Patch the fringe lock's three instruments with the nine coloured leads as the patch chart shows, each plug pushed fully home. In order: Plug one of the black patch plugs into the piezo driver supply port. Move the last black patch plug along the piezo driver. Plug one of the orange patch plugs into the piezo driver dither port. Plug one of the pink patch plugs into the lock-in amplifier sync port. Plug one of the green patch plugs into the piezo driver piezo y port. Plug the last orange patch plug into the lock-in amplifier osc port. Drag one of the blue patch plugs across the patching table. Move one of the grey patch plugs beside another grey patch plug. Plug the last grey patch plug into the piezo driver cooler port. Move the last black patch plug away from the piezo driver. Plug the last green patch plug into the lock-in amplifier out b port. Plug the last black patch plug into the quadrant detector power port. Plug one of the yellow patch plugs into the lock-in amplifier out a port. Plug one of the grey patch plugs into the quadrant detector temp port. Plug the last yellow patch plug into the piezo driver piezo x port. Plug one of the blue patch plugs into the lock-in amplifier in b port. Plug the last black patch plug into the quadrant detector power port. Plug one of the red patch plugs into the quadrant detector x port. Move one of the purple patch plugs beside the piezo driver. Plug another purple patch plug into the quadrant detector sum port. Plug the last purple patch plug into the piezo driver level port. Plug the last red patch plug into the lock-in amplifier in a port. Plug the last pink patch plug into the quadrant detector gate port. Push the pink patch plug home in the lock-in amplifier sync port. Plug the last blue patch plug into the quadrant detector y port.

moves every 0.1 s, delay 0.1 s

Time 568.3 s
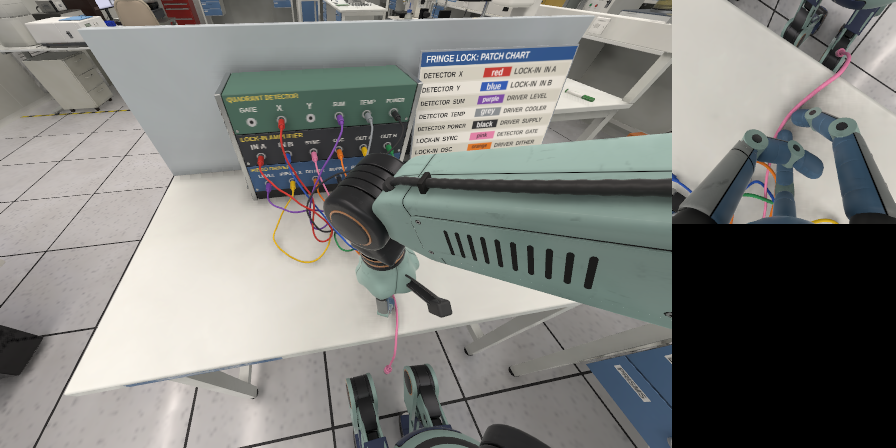C549 R528600295528596505405528484026t500528603i514510647m485510647e565507233 E491549

R523501504500499499500
R523501505500498499500
R522501505500498499500i502497500m501497500
R522501506500497500500i503496500m501496500
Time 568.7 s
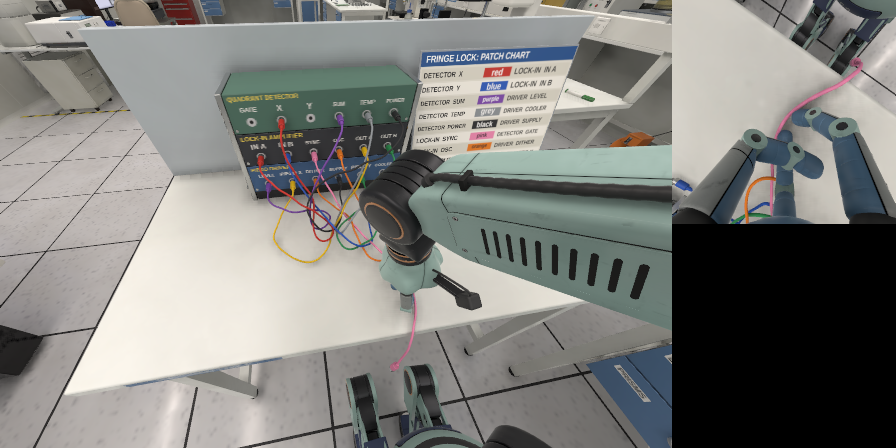C549 R537600297528596505406529482026t500528603i514510647m485510647e565507227 E491549

R522501507500496500500i504495500m501495500
R522501507500496500500i502498500m501496500
R520501508500495500500i499501500m500498500
R496500498500501500500i498504500m499502500
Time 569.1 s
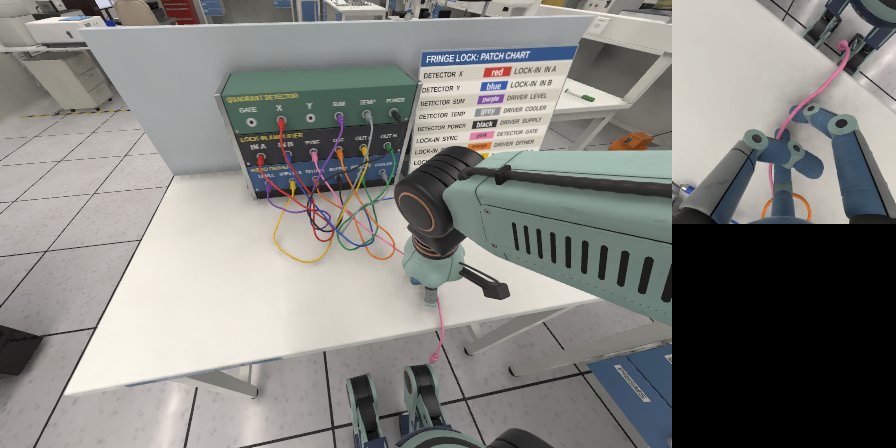C549 R546601300527596506407527476024t500528602i516506646m486505646e561507223 E491549

Ri497507500m498505500
Ri497508500
R500500500i498507501m499502500
Ri500505502m499501501
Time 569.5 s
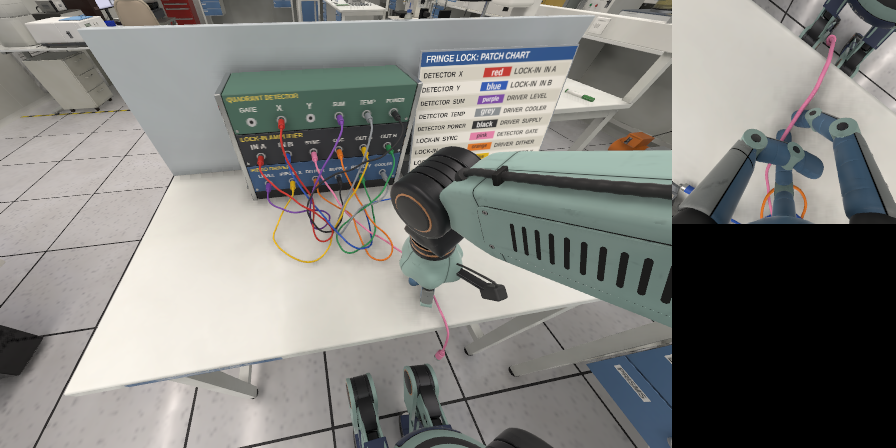C549 R543600299527596506406528478026t500528603i512512646m485509646e562507224 E491549

Ri504500502m500500501
R509501505500497500500i507497502m500499500
R525501512500492500500i509494502m501499500
R531501514500490500500i511492502
